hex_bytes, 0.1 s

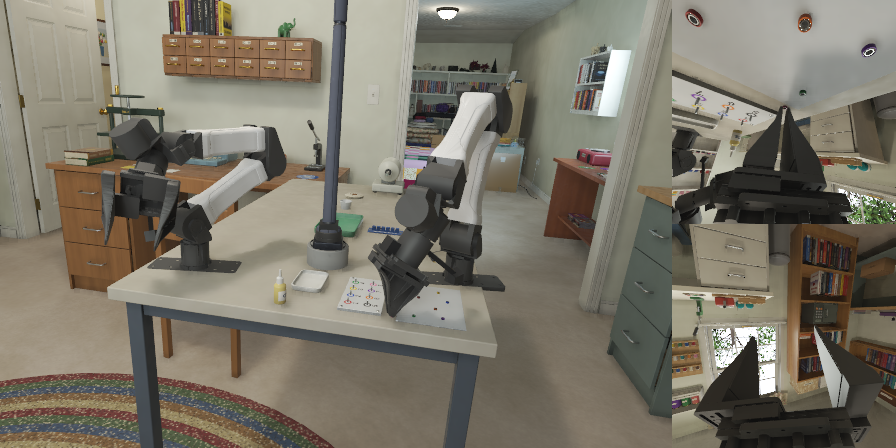R -344 262 712, 16 39 -91, 95 19 25, 75. L 125 377 720, -51 85 -14, 27 0 -96, 6. Camera 391, 1 29 96, 100 -5 0

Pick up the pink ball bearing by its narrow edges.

800800800800800800000800800800800800800F20
